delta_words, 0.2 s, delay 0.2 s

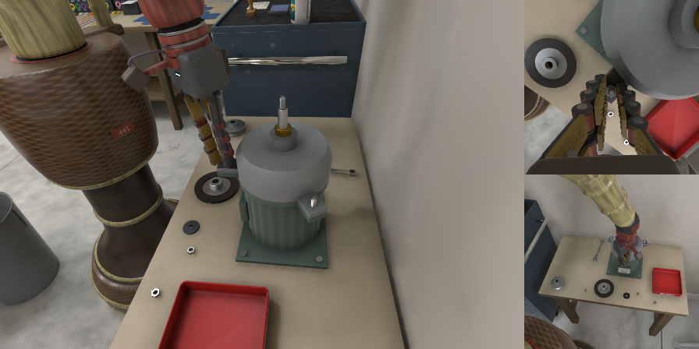R -85 290 390, 12 99 -3, 61 -9 -79, 11. Camera 1191, -4 66 75, 100 6 0

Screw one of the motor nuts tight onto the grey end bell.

R right 0 tipaway 4 cw 31 tipleft 1 close 2
